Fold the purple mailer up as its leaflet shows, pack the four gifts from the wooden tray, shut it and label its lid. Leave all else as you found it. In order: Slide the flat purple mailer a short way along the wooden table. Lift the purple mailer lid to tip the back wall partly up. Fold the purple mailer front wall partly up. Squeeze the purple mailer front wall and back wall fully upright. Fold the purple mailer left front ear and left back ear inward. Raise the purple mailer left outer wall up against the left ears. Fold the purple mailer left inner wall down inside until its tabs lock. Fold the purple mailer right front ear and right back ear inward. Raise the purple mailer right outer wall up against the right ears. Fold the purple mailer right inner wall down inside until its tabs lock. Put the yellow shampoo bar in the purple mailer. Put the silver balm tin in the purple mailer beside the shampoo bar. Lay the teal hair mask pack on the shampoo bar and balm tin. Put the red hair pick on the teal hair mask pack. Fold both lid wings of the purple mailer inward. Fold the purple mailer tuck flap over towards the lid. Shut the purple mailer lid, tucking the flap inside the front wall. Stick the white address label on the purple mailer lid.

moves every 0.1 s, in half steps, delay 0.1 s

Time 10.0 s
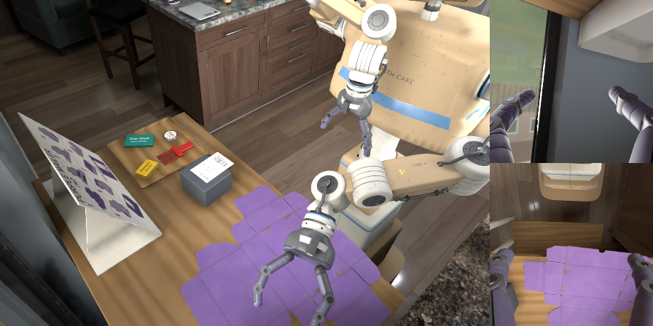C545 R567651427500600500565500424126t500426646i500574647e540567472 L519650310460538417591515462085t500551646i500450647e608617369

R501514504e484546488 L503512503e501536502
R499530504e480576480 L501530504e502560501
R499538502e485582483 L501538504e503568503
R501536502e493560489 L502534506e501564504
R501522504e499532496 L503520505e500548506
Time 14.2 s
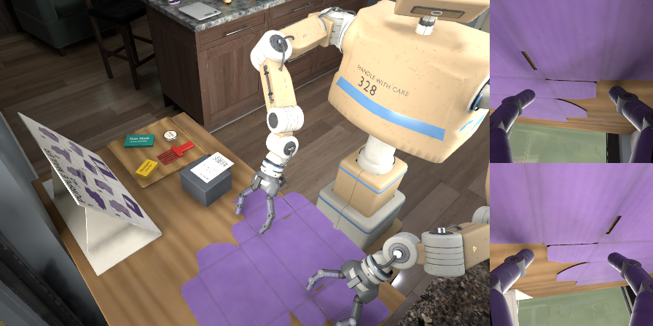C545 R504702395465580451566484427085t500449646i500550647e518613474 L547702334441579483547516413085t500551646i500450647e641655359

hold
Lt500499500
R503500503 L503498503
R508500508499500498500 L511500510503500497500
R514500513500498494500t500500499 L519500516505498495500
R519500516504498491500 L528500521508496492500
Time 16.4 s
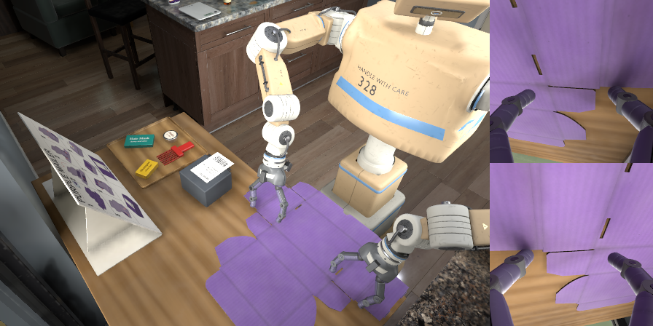C545 R516701403489592461570479432085t500448646i500550647e515609478 L564701346460591494558520421084t500550646i500450647e644642352

Lt500503500e504454484
Le501452487
Le499452490
Le496454493
Le497456495
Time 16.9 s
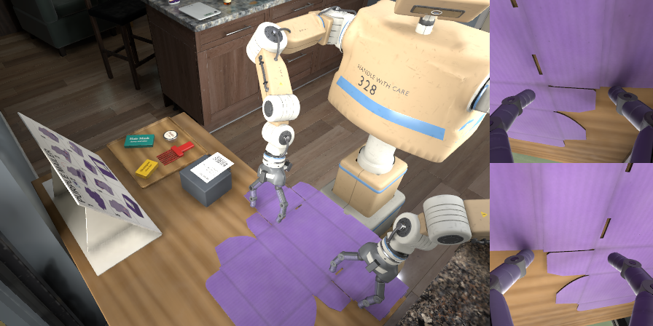C545 R516701403489592461570479432085t500449646i500550647e515609477 L564701346460591494558521421084t500551646i500450647e645630348

Le489452497
Le489454499
R501500504 Le488452501
Lt500503499e486464502
hold
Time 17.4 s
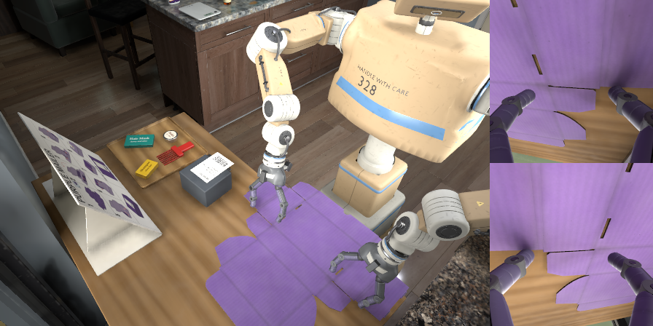C545 R516701403489592461570480432084t500449646i500550647e515609478 L564701346460591494558521421084t500551646i500450647e643617347

Rt500499500
Lt500503500
hold
Rt500502500i500498500
R496486499495500497500t500512500i500489500 L503490505t500503501
R488466495490500494500 L501476510502500499500
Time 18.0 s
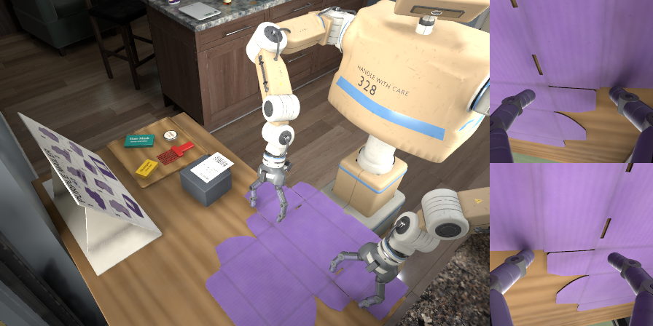C545 R516701403490592461570479432083t500450646i500549647e515609478 L564701347460591494558521421085t500551645i500450647e643614348

R479458491481498491500i500489500 L491460529497508505500t500501501
R476462494470496487500t500504500i500495500 L487456553492520508500t500498500
R476472496461494485500t500503500i500495500 L484470581485534514500t500497500
R476478496459494484500t500504500i500495500e457532573 L484488604480546520500e500506500
R477482498458494482500t500501500i500499500 L486502613477554525500e496514499
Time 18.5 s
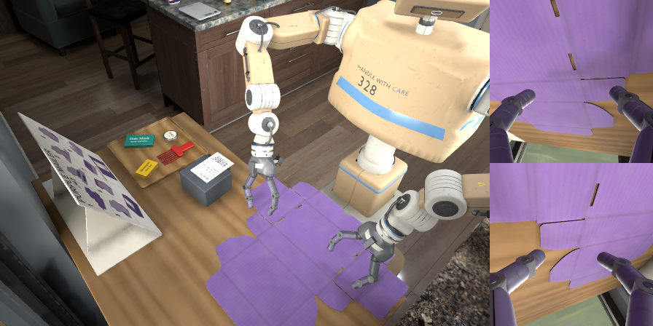C545 R510693400500581441569457442058t500462646i500537647e506610490 L561694359452588496541518411085t500552646i500450647e644611348

R479482497458494482500t500508499i500489498 L486506613477556525500
R478482495457494485500t500502500i500497500 L486512605479552522500
R476486494459494484500t500509498i500487497 L489518594481546522500
R474488486461494483500t500499500i500503500 L494528570486534516500
R472492479463496487500i500504501 L498536540492518510500
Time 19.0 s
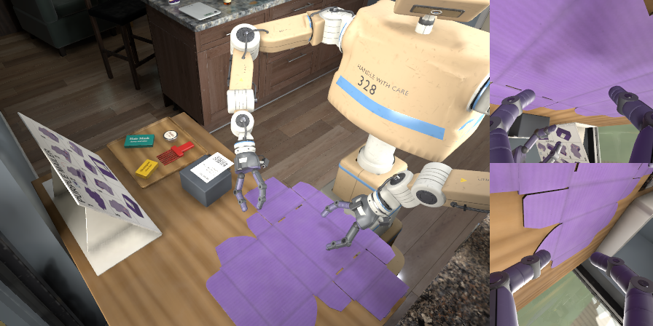C545 R504688397514553417563430466040t500470645i500527645e500622505 L557697386436576505495503400085t500551646i500450647e641618348

R472500470473498491500t500496501 L500536516497508505500
R477506467486498495500 L502530506
R488504476i500501500 L502518501496500507500
R495500489 L505510503489500513500
L506508507482500519500e515538502
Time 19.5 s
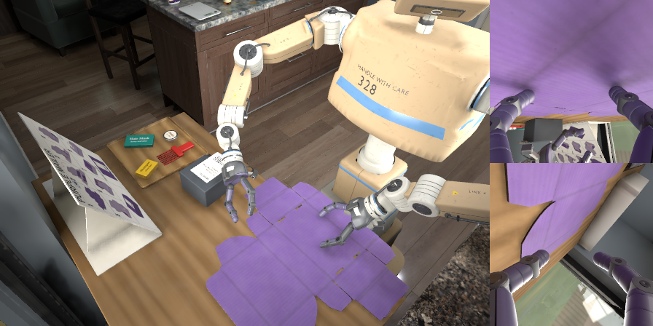C545 R498688390519539410559422479050t500467646i500533647e503634502 L556703390431572506490498401085t500551646i500450646e641627349

L506508507477500523500e520550505
L506508507476500525500i500499500e521560509
L507508504477500523500
L507506502480498518500i500497500
L504506501485498512500t500498500
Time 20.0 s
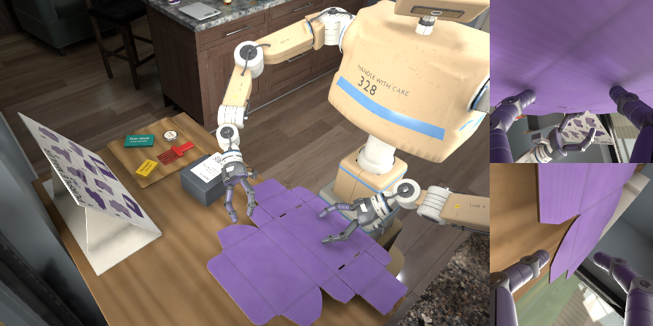C545 R498689390519539410559422479050t500467646i500533647e503634502 L557703391417556495492479402084t500552646i500451646e647639350

R503498503 L504506499489500505500i500497501
L502506499494500502500
hold
hold
R519496485492494494500 L501508498
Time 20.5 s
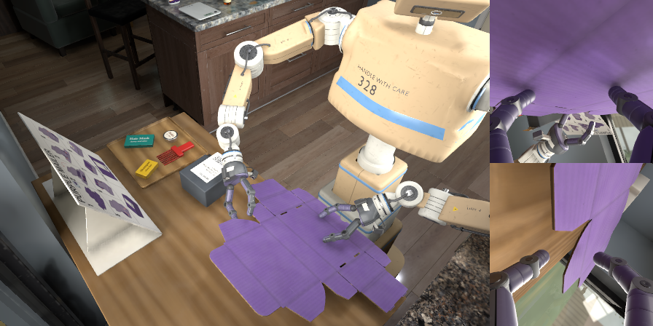C545 R498689390519539410559422479050t500467646i500533647e503634502 L557703391415552492493475404084t500551646i500450647e649645352

R537496468486486487500 L501512498t500499499
R545496459489484488500 L499514498497498497500
R543494460495486495500 L499516498499498496500i500497501
R542488464500486500500 L499516496i500496501
R536484472501488502500 L499518496498498494500t500498501
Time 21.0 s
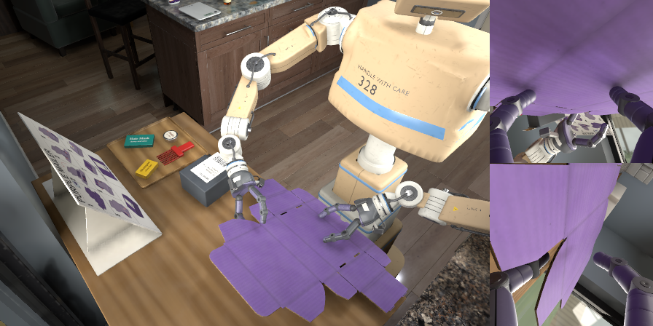C545 R508688381531531410555417491050t500467646i500533647e508640493 L557703391415552493493476403084t500552645i500451646e649644352

R524486488492490508500 L497518497505498486500i500495501
R513492503483490513500 L495520497513498478500
R507496513477490516500 L494520493516500473500
R508498514475488517500 L496522493518500473500i500493500
R510502516478486518500t500503500 L497522495518500473500
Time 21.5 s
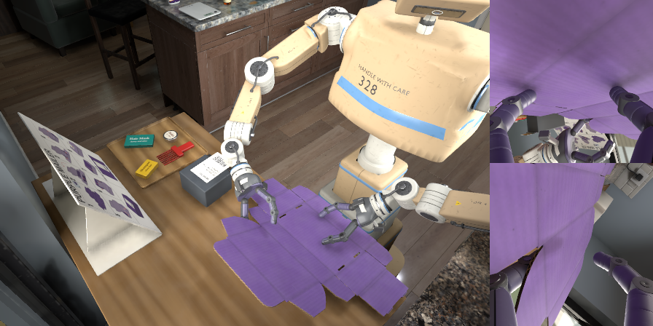C545 R513686380538524410563423506053t500464646i500533647e511642490 L557703390422563499491487401084t500551645i500451647e646636350

R510502516480486518500 L499524496516500475500t500498501i500493500
R510502514486488516500t500505500 L501524498513500478500
R510498514489490513500t500505499 L502524499510500483500t500499502
R515490519485484521500t500506499
R521484525479480530500 L505524503504502493500
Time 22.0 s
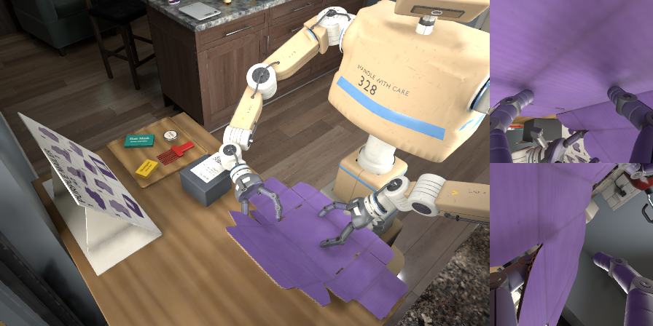C545 R516687383545516412572435525052t500464646i500533647e513647490 L556703389432573506491499400084t500550646i500449646e641628349

R525482531475478540500e491488504 Lt500501501i500495501
R530484534473478546500t500505499e486478508
R534488536474478550500t500505499 L505524503501502496500
R537492538476482550500 Lt500502500
R539496537479488545500t500505499
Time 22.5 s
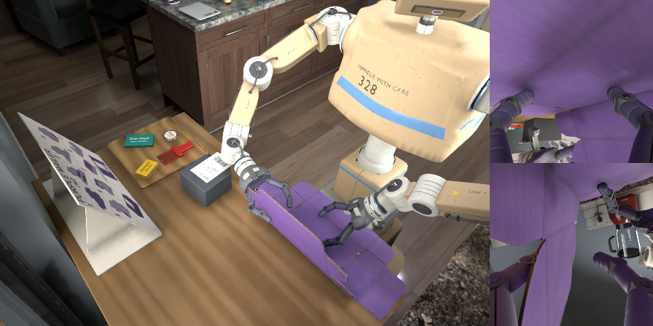C545 R523684391555517418583475550051t500466646i500533647e510642493 L556703389432573506491500400084t500549647i500449647e641627349

R539498539483492539500e470458535
R538502535489498530500e475468538 Lt500503500
R538504534493502522500e481476532
R535508530496506518500e487488528
R531510525495506514500e491500529 Lt500503500
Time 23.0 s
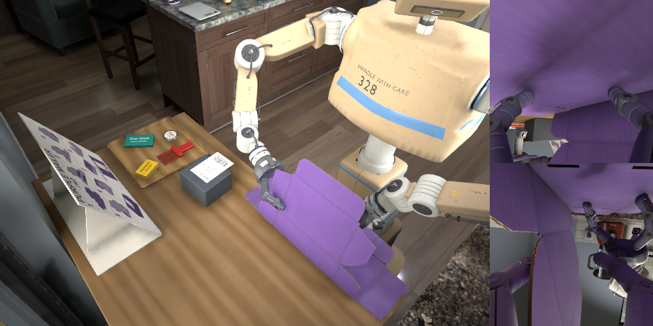C545 R533685400551524417584506554049t500467646i500533647e503632501 L556703390432573507490501400084t500550646i500450647e641628349

R526508520495504512500e495508522
R518506514496502509500t500504500e498508515
R511504510 Lt500503500
Rt500503500
R501498502500500500500 Lt500503500
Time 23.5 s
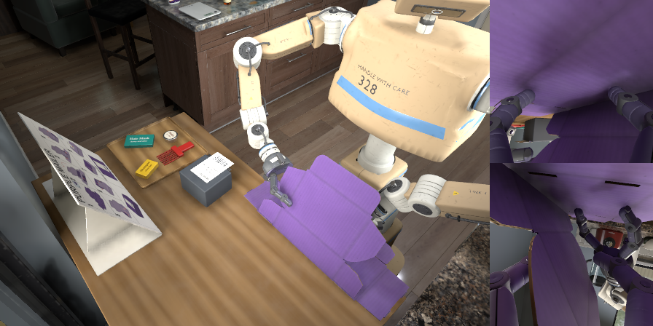C545 R537687403546525415585514551048t500468646i500533647e501633506 L556704390432573507490501400084t500550646i500450647e641627349

hold
R499498498t500502500 Li500494500
R489492490502498493500 Lt500504501
R476484481505494486500t500501500e505512495
R461482471507492480500
R451486461509492473500t500500499 Li500493500
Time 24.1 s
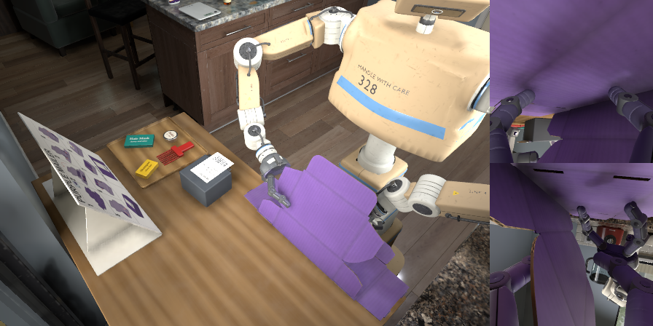C545 R535686401549524416585509553048t500469646i500533647e502634505 L556703390432573507490500400084t500550646i500450647e641627349

R447492454517500456500t500499499
R446496450525512440500
R448504452534524431500
R449510456537530428500 Lt500505500
R445512488526530443500t500499501
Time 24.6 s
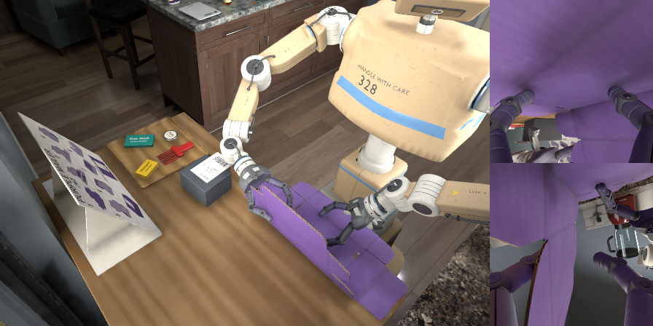C545 R521684389554516418581463546049t500467645i500533647e510644495 L556703390432573507491500400084t500550646i500450646e641627349

R440508522514528467500
R440498549515520502500
R455490555522510527500 Lt500506500
R473490540517504525500
R492496517507502511500
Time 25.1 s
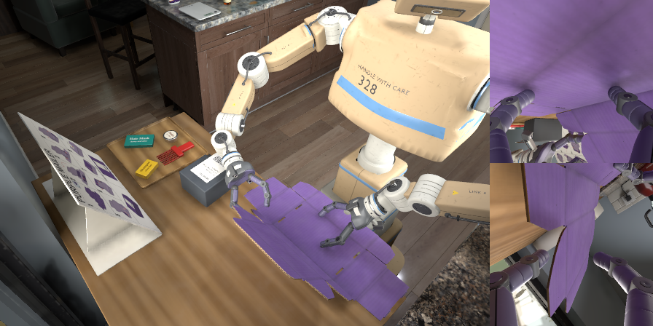C545 R507686394540524411579442520050t500466646i500533647e505642503 L556704390432573507490500400084t500551646i500450646e641627349

R501500502503500503500
hold
Li500492501
hold
hold
R502496499 L504524501t500506499
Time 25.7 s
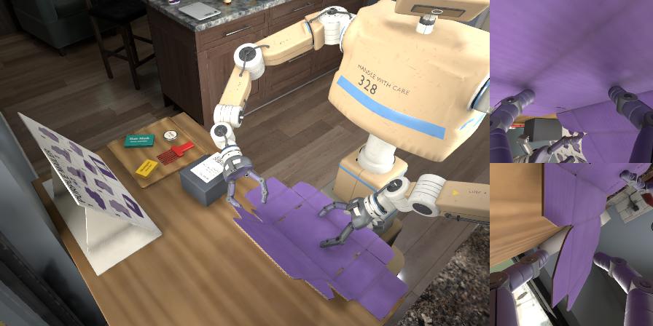C545 R505686396538529412582445517050t500466646i500533647e503638505 L556703390432573507490501400084t500551646i500450647e641627349

R501496498
Li500491500
hold
Lt500505500
hold
R504490522494494508500 L504514501t500508500i500487499
R511478557486482524500 L504500501498498494500t500509500i500486499
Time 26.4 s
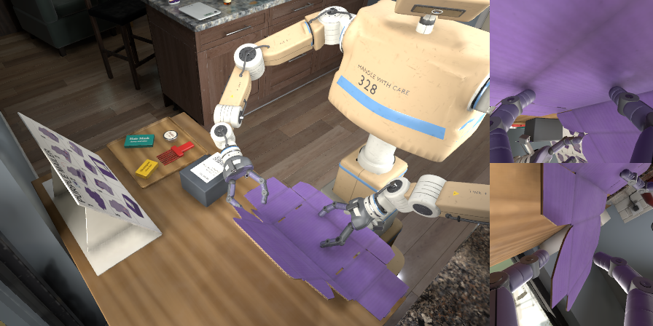C545 R505685396538529412582445517050t500466646i500533647e503638505 L556704390432573508490501401084t500551645i500451647e641627349

R529474586486474543500 L502484499501490487500e468464504
R557478599495470561500e470410576 L494468493505474478500t500505500i500493499
R580484601504470571500 L486462485508460469500t500498500i500505500
R589494596508472577500 L484474479511448462500t500495501i500509501
R600508573510474576500e498440532 L483484475512442458500t500494501
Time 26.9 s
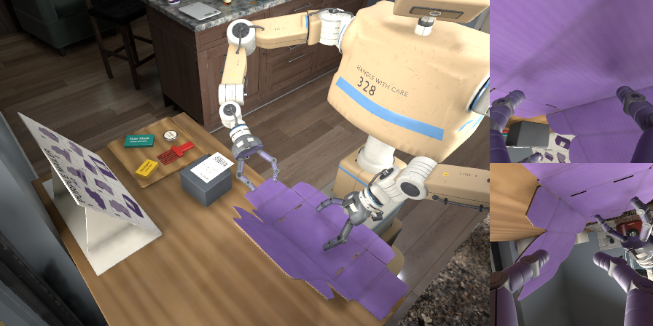C545 R515681416541541419591484538050t500466646i500533647e497622522 L555699388443582501506505400104t500560646i500439646e631618352

R615524542511474574500 L480486472511438456500
R620538514510476568500 L481490474512442458500t500498500i500502500
R621546495509478564500 L484496477510446460500
R611542489508480556500 L490508484509458471500
R598536489506484548500e543492350 L496524491506474482500
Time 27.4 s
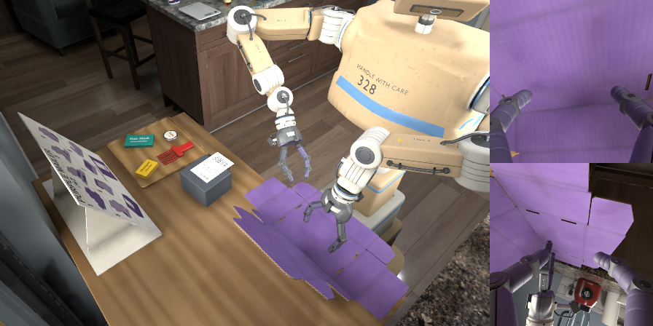C545 R543689426522567429575535557050t500466646i500533647e498614514 L551698381479597491555504417090t500553646i500447647e610610366

R572526491503490534500 L500536494502486491500
R534510495500496516500 L501536498
L501524502
L502520501500500500500
R498500501502500499500
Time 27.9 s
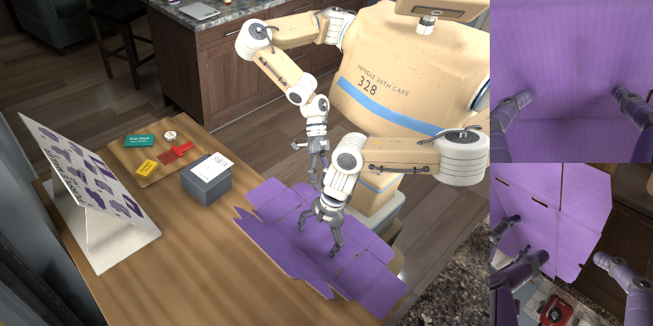C545 R558695424510573432558551563050t500466646i500533647e505613491 L550703380489599491566501425090t500555646i500448646e604614372

hold
hold
Lt500498501
R507508496 Lt500497501i500498502
R516526490
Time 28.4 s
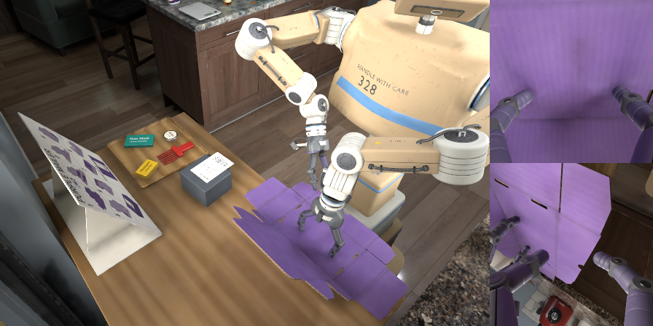C545 R557695424510574433559550564050t500466646i500533647e505612491 L550703380489599491566501425090t500555646i500448646e604614372

R519542485
R509548487
R492540486 Lt500497501
R475520476 Li500498501
R471488475503504497500
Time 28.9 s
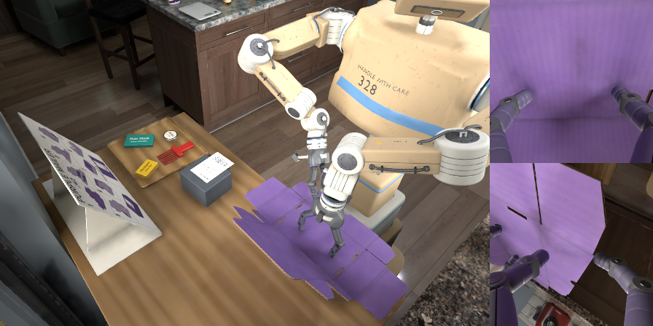C545 R558706420510574433559550564050t500466646i500533647e507623488 L550703380489599492566501425090t500554646i500448646e604614372

R479450483512512491500e505434486 Li500497501
R479430485521522484500e513410480
R466432474528528480500e518414481
R453446463532528479500i500495499e519432485 Lt500497501
R442462453530522480500i500491499e518458483
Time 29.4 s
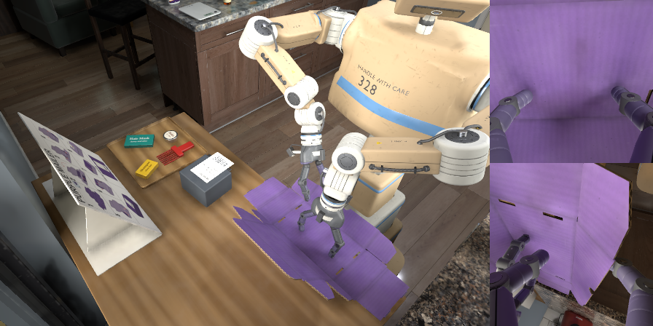C545 R551695415510582444573533560058t500466646i500541647e509609486 L550703380489599492566501425090t500554646i500447646e604614372

R444480453521514486500i500488499
R454496460i500485499 L502520501
R473502474502502499500i500483498 Li500497501
R486502487500502500500i500483498
Ri500484498
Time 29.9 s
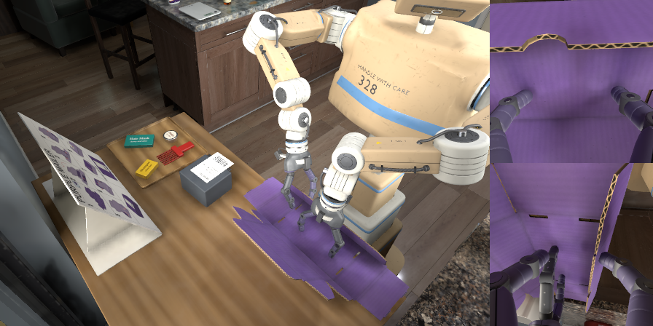C545 R540692406513588454580518558056t500466646i500538647e511605483 L550703380489599492566501425090t500554646i500447647e604614372

Ri500484498
Ri500485497
R503494503 Lt500497500
R513492511
R524492521497500503500
